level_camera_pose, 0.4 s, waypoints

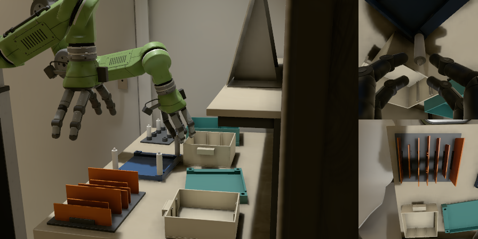R -204 242 884, 0 100 0, 23 0 97, 126, tips 18 -101 127, 18 102 129, -18 102 129, -18 -102 129. L 2 364 1235, 29 94 16, -44 -2 90, 27, tips 18 22 147, 18 -21 147, -18 -21 146, -18 21 146. Base. Camera 447, -1 25 97, 100 2 0
R449561471500600500523500597126t500500500i500500500m500500500r500500500 L501591559529594516456498590027t500500500i500500500m500500500r500500500 B500500500

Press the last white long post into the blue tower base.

Rt500500499i500501499m500501499r500499499 L500582563527595517451498587028
